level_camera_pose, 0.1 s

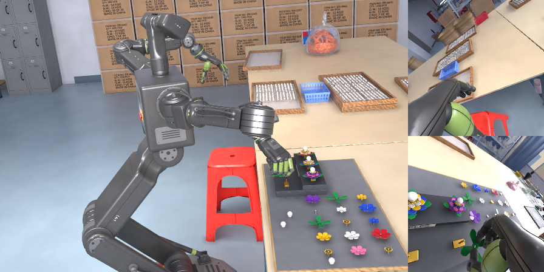R 198 740 1516, 0 100 0, 69 0 -73, 4, tips 18 32 108, 18 58 109, 6 43 69, -9 41 61, -21 40 55. L 0 561 2230, 0 100 0, -98 0 -21, 96, tips 15 12 123, 21 -106 124, 4 -106 125, -13 -107 122, -28 -104 102. Base. Camera 815, -3 35 94, 100 9 0
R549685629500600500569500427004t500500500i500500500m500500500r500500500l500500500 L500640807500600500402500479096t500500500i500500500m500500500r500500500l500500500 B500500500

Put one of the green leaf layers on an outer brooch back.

R551686630500600500568500427000t500504497i500496498m500500501r500499500 L500640808
